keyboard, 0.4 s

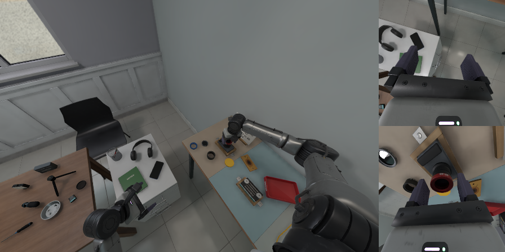R 252 678 441, 0 100 0, 99 0 13, 62. L -189 606 112, 42 72 55, 65 18 -74, 94. Base. Camera 769, 0 77 64, 100 0 0

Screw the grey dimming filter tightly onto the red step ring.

R> a39 r28 w8 q36
